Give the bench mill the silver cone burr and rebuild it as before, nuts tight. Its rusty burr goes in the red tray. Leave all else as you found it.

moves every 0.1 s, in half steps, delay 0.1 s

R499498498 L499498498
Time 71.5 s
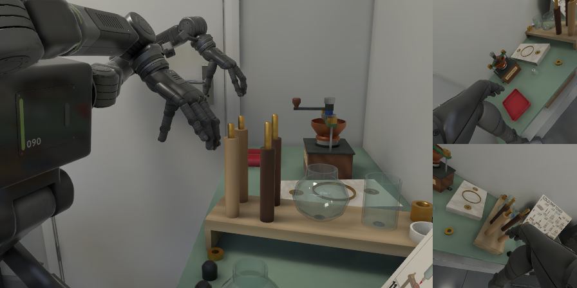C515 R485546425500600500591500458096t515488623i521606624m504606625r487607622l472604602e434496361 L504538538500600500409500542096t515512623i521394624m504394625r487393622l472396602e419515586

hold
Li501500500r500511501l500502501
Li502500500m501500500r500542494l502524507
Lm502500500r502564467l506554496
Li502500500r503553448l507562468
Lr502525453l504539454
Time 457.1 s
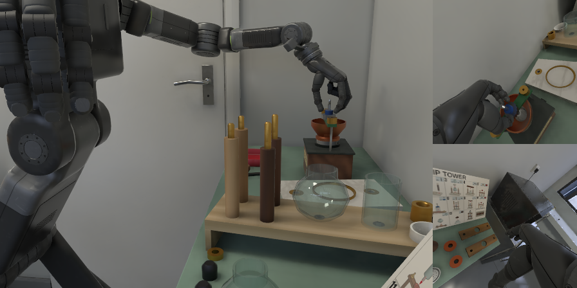C515 R472509320500600501537501407096t515488623i521606624m504606625r487607622l472604602e391483320 L576546501499600500414500551028t515474624i524431625m506431625r490460561l478461557e492499559

L499482503r500500502l500500502
L501464502t500502500i500498500m500498500r500500502l501501502
L501440502r500500502l501500501e504472505
L489426501500494500500r500500502l501500501e498464514
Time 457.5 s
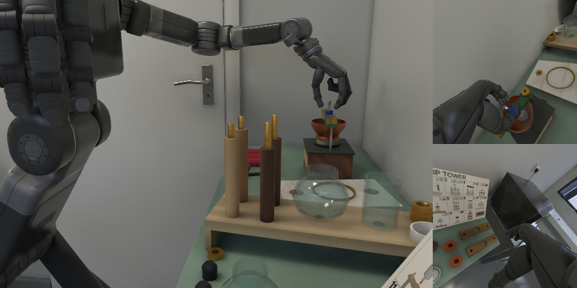C515 R472509320500600501537501407096t515488623i521606624m504606625r487607622l472604602e391483320 L576540501499600499414500551031t515476624i524430625m506430625r490460564l479461559e493497560

L469432506500484500500r500500502
L441462510500478500500
L415502516500476500500
L399538517500476500500
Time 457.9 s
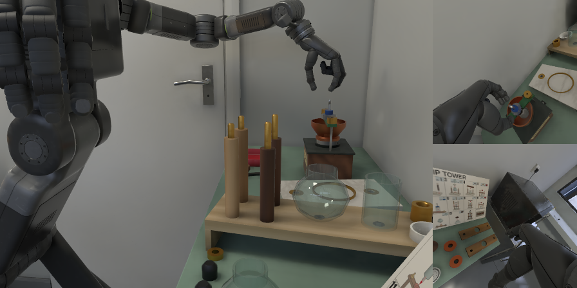C515 R472509320500600501537501407096t515488623i521606624m504606625r487607622l472604602e391483320 L567532502500600500409500541032t515476624i524429625m506429625r490460566l479461560e488492566

L395556517500478500500
L403568515501478502500
L416580513501476502500
L434594511499474503500
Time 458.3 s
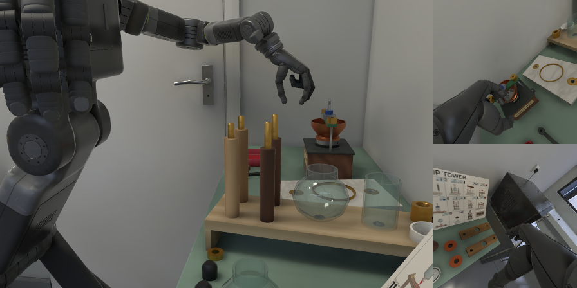C515 R472509320500600501537501407096t515488623i521606624m504606625r487607622l472604602e391483320 L548544505500600500403500526032t515476624i524429625m506429625r490460566l479461560e477495575

L452604507498476501500
L469614506501476502500
L486618502500478500500e502546481
L496614502500478500500
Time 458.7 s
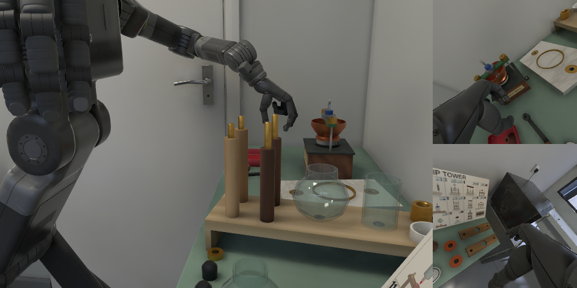C515 R472509320500600501537501407096t515488623i521606624m504606625r487607622l472604602e391483320 L541565506500600500401500510032t515476624i524429625m506429625r490460566l479461560e474503574

L500602500500482500500
L500584500500484500500
L500558500500490500500
L501532502500494500500
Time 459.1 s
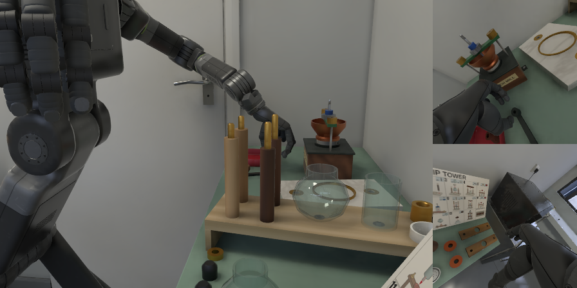C515 R472509320500600501537501407096t515488623i521606624m504606625r487607622l472604602e391483320 L541582506500600500400500500032t515476624i524429625m506429625r490460566l479461560e474511570

L501512502
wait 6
L502500499
hold
L503500501
hold
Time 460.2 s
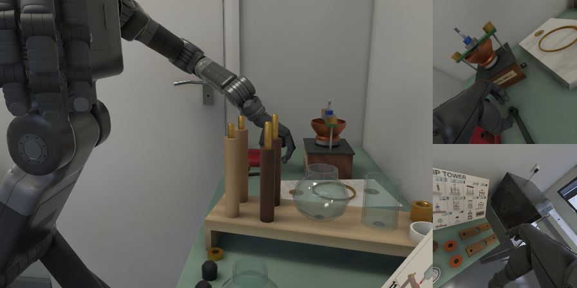C515 R472509320500600501537501407096t515488623i521606624m504606625r487607622l472604602e391483320 L541583506500600500400500499032t515476624i524429625m506429625r490460566l479461560e474512570

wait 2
L501506502500502500500
L501514502502506499500
L501524502
L500528500500504500500
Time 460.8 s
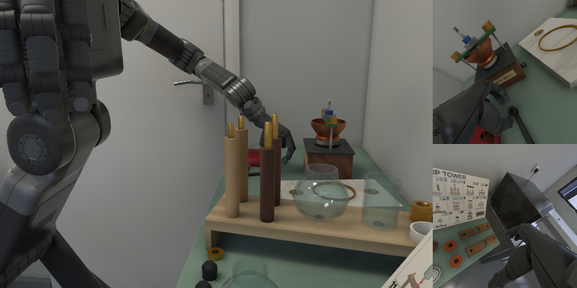C515 R472509320500600501537501407096t515488623i521606624m504606625r487607622l472604602e391483320 L542585507500600500400500501032t515476624i524429625m506429625r490460566l479461560e474512569

L499526503
L499520503500502500500t500499500i500503500m500502500
L501512502t500493500i500509500m500508500
Lt500494500i500506500m500506500
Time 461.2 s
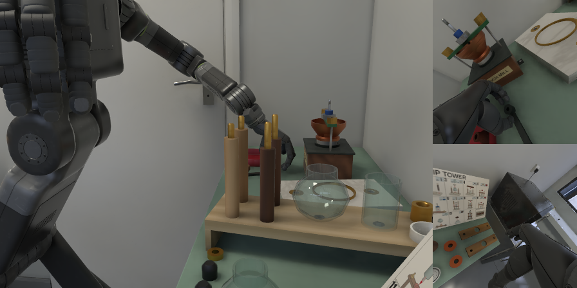C515 R472509320500600501537501407096t515488623i521606624m504606625r487607622l472604602e391483320 L541590507500600500400500503030t515476624i524431625m506430625r490460566l479461560e474514569

Lt501494499i499502499m500502499r500500499l500500499
Lt500501500i500502500m500501500r499500500l500501500
Lt500498500i500505500m500504500
Lt500499501i500504500m500503501r500500501l500500501
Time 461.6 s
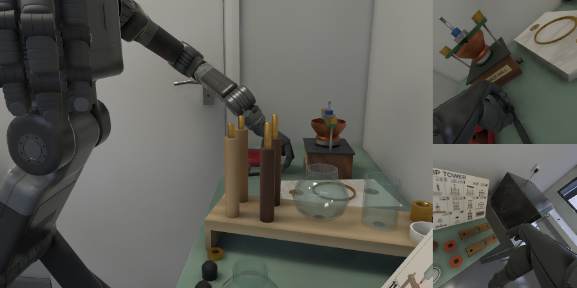C515 R472509320500600501537501407096t515488623i521606624m504606625r487607622l472604602e391483320 L541590507500600500400500503021t515471624i524436625m506435625r490460565l479461559e474514568

Lt500497501i500504500m500504501
Lt501496499i499503499m500501499l500499500
Lt501488496i499507498m500505497r500500497l500500498
Lt502480492i498510496m500508495l501500497
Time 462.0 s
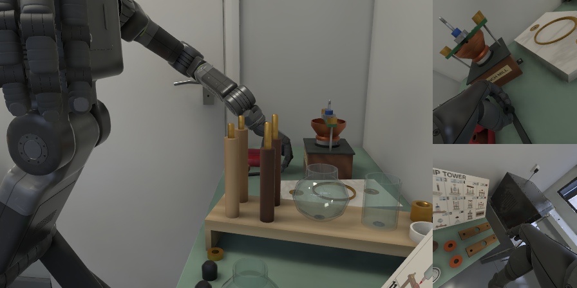C515 R472509320500600501537501407096t515488623i521606624m504606625r487607622l472604602e391483320 L541590507500600500400500503017t515470625i524439626m506438625r490460566l479461560e474514568

L501496502l501500497
L500486500t502480493i498511496m500509497r500500497l501499497
L500470500500498500500t501484495i498510497m500507498r500500497
L502448499500496500500t501487497i499508498m500505499l500500498
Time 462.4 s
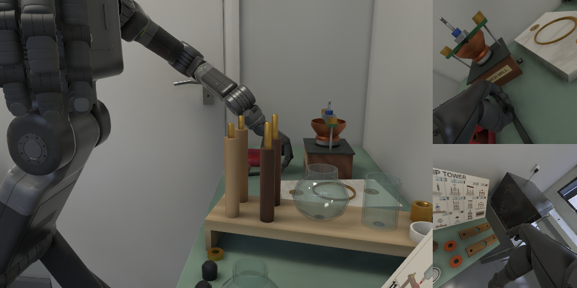C515 R472509320500600501537501407096t515488623i521606624m504606625r487607622l472604602e391483320 L541589507500600500400500503015t515469623i524439625m506439624r490460562l479460556e474513569

L503424501500492500500r500500497l500500498e507466514
L503402501500490500500l500500498
L504388500500488500500t502484495i498509497m499507497r500499497l500499498
L513384498500488500500t502482494i498510497m499508497l500499498
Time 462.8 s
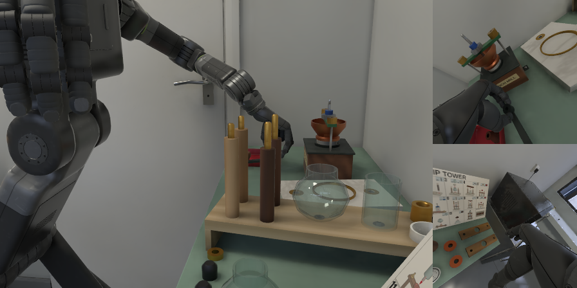C515 R472509320500600501537501407096t515488623i521606624m504606625r487607622l472604602e391483320 L542574507501600500400501497015t515469624i524439626m506439625r490460559l479460554e475507572

L525384497500486500500t502480493i498511496m499509496l500499498
L541390494499486503500m500508497r499499499
L555398489499486503500l500499499e545476474
L572406488501488502500r500499499e555476463
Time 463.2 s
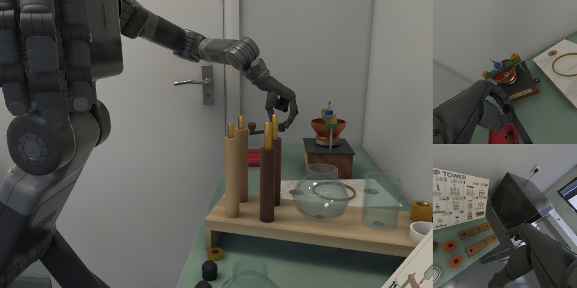C515 R472509320500600500537501407096t515488623i521606624m504606625r487607622l472604602e391483320 L547553506500600500401500488014t515469624i525440625m506439625r490459557l478459552e481502570

L583412487500488500500e560476454
L589420487500488500500e561480447
L591422486500486500500r499499499e561478442
L586436486500486500500e556480440
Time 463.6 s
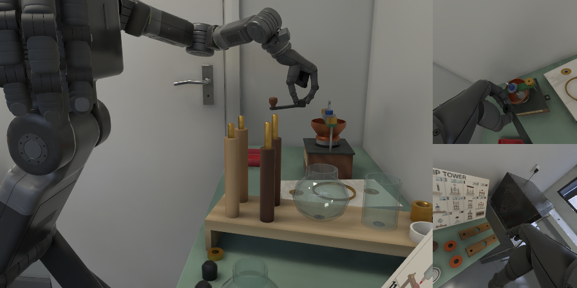C515 R472509320500600500537501407096t515488623i521606624m504606625r487607622l472604602e391483320 L562536503500600500402500480014t515469624i525440625m506439625r490458556l478458551e492498560

L580460486499486498500e550484441
L560490491501488497500
L531514496501490497500
L510520502
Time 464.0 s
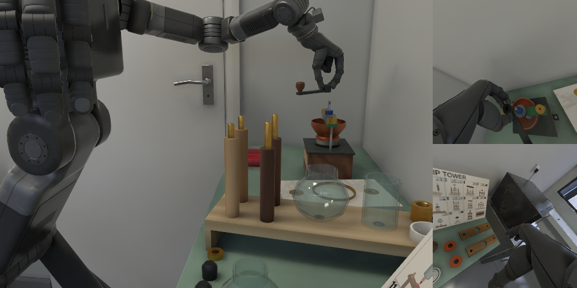C515 R472509319500600501537501407096t515488623i521606624m504606625r487607622l472604602e391483320 L576530501500600500404500472014t515469624i525440625m506439625r489458556l478458551e499496551

L499518503500498500500t502486496i498508498m500505498r500499500
L499508503
L498504501
L499502503i498508497
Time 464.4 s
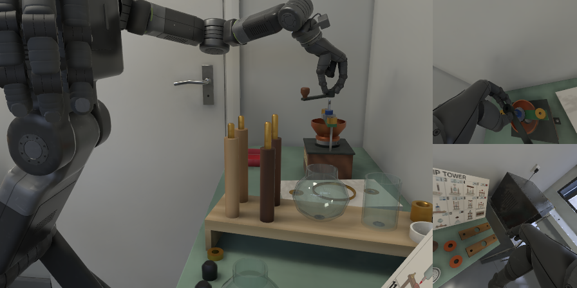C515 R472509320500600501537501407096t515488623i521606624m504606625r487607622l472604602e391483320 L576533501500600501404500470015t515469624i525440626m506439625r490457556l478458551e499497551

hold
hold
hold
hold
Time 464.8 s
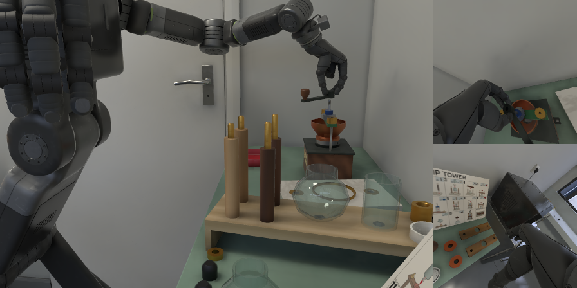C515 R472509320500600501537501407096t515488623i521606624m504606625r487607622l472604602e391483320 L576534501500600501404500471015t515469624i524440626m506439625r490457556l478458551e499497551

hold
hold
L498498501
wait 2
L499498503
hold
L499498503498500501500
L499500503496500500500
L500502504491500500500
L500504504489500501500
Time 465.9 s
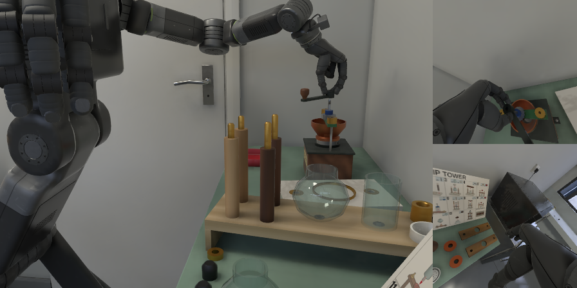C515 R472509320500600501537501407096t515488623i521606624m504606625r487607622l472604602e391483320 L576534501500600499404500470015t515469624i524440626m506439625r490457556l478458551e498498552

L500504504487502502500
L500506504492512502500
L500506504496526502500
L499506503500534500500
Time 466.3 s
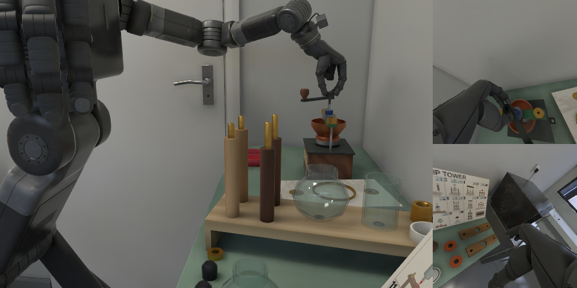C515 R472509320500600501537501407096t515488623i521606624m504606625r487607622l472604602e391483320 L576535501499600493403497475015t515469624i524440626m506439625r490457556l478458551e496498554

L500504500500534500500m500504498
L500502500499522498500
L501500502
L499500503500502500500
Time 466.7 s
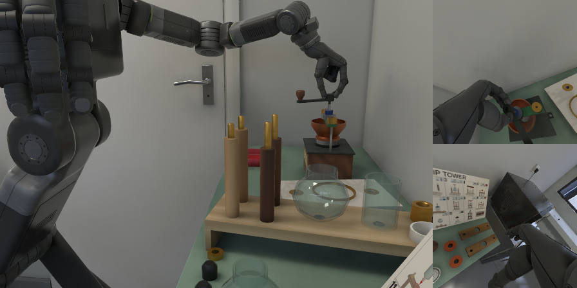C515 R472509320500600501537501407096t515488623i521606624m504606625r487607622l472604602e391483320 L576536501498600493400497493015t515469624i524440626m506439625r490457556l478458551e495498556

hold
hold
hold
L500502500500514500500
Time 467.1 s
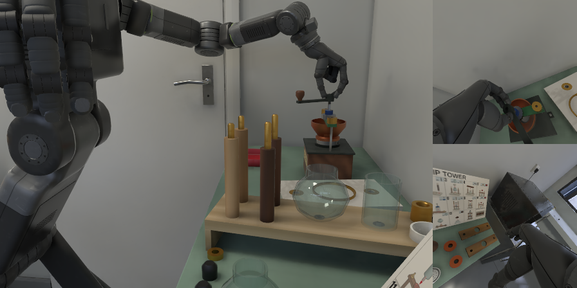C515 R472509320500600501537501407096t515488623i521606624m504606625r487607622l472604602e391483320 L576536501498600494400497494015t515469624i524439626m506439625r490457556l478458551e495498556

L500506500500526500500
L499510503500536500500
L499510503498536501500
L499510503498536501500
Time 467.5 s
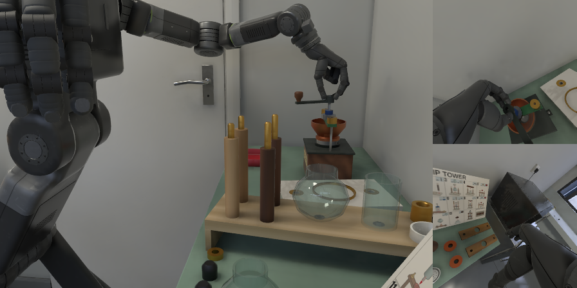C515 R472509320500600501537501407096t515488623i521606624m504606625r487607622l472604602e391483320 L576538501497600494401497511015t515469624i524439626m506439625r490457556l478458551e493499558

L501508502500534500500
L501504502499522498500
L501500502499510498500t501485495m500504499
hold
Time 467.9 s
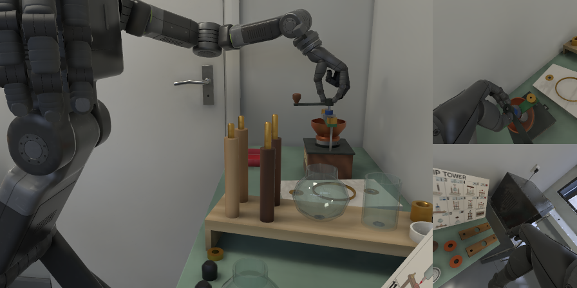C515 R472509320500600501537501407096t515488623i521606624m504606625r487607622l472604602e391483320 L576539501496600494404498529015t515469624i524439626m506439625r490457556l478458551e493499559

hold
L498506501
L498514501501500502500
L498518501
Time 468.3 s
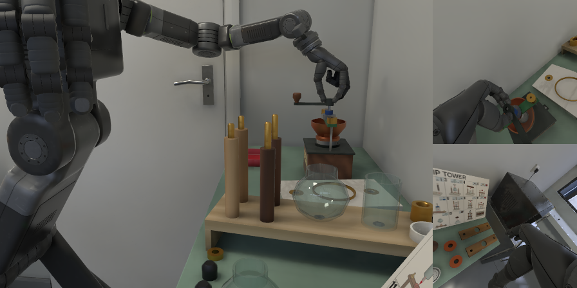C515 R472509320500600501537501407096t515488623i521606624m504606625r487607622l472604602e391483320 L576540501496600494404498529015t515468624i524439626m506438625r490457556l478458551e493500559

L500514500
hold
hold
hold
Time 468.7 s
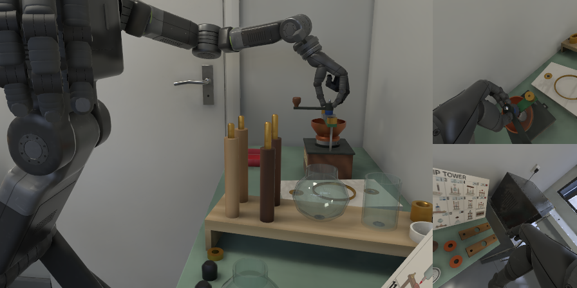C515 R472509320500600501537501407096t515488623i521606624m504606625r487607622l472604602e391483320 L576542501495600495404497529015t515468624i524439626m506438625r490457556l478458551e493500558

Lt501493498i499505499m500502499
Lt501500500i500501500m500501500
Lt500501500i500499500m500499500
Lt500501500i500498500m500498500
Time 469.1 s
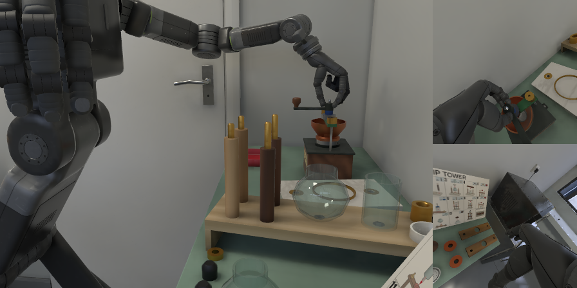C515 R472509320500600501537501407096t515488623i521606624m504606625r487607622l472604602e391483320 L576542501495600495404497529017t515470624i525439626m506438625r490457556l478458551e493500558

Lt500501500i500497500m500497500
L501498502t500502500i500497500m500497500
Lt500506500i500493500m500494500r500502503l501502502
Li499494499r500501503l500501502
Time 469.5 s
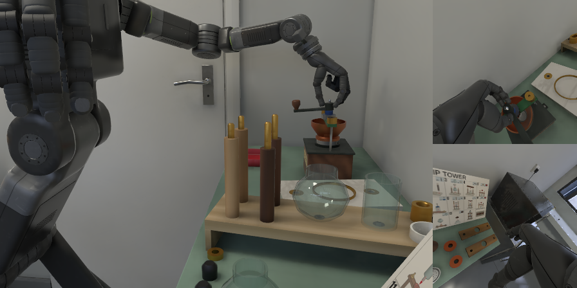C515 R472509320500600501537501407096t515488623i521606624m504606625r487607622l472604602e391483320 L576542501495600495404497529022t515472624i525435626m506435625r490457556l478458551e493500558

L498496501t500503500r500502506l501502506e498490505
Lr500500504l500500504e498490505
L499494503r500501503l500501502
L501490502r500500502l500500502
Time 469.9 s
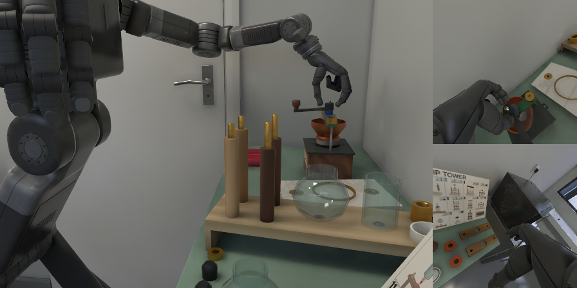C515 R472509320500600501537501407096t515488623i521606624m504606625r487607622l472604602e391483320 L576542501495600495404497529031t515476624i524430625m506430625r490459562l478460556e493499559

L501478502r500500502
L498458501500498500500t500504500i500497500m500497500r500500502
L494432501499492498500r500500502l501500502
L472426498501486497500m500497500
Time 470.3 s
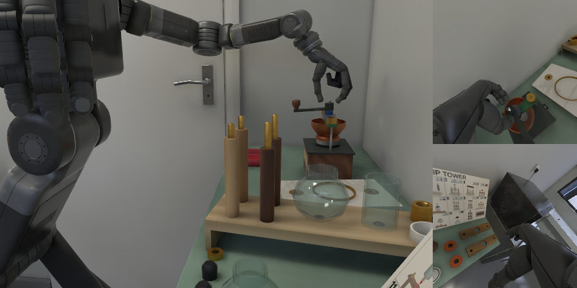C515 R472509320500600501537501407096t515488623i521606624m504606625r487607622l472604602e391483320 L576537501495600495404497528034t515478624i524429625m506429625r490459564l478460558e493497559

L433448494502480499500
L396482490503478501500r500501501
L377502488502478499500
L372508488502478499500
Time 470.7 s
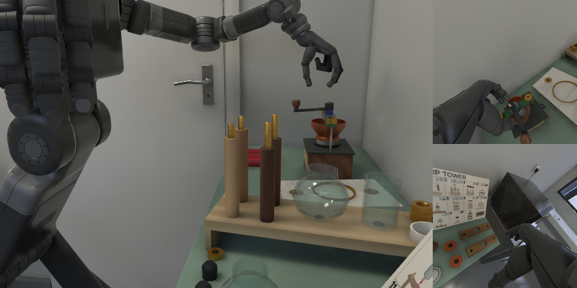C515 R472509320500600501537501407096t515488623i521606624m504606625r487607622l472604602e391483320 L563528499497600495401498516038t515480624i524427625m506427625r490459566l479460559e488495566

L374512487500478500500
L374512487501478502500e472498524
L374514487501478502500e479496517
L377522488503476501500
